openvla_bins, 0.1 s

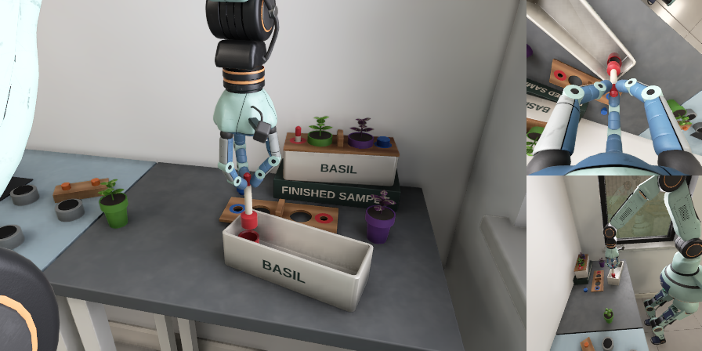R -27 4 622, 1 88 48, -97 -10 20, 7, tips 0 -12 146, 10 5 146, -10 5 146. Base. Camera 1261, -1 -88 -48

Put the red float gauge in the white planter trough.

128 130 129 128 128 128 0 128 128 128 128 128 128 128 128 128 128 128 128
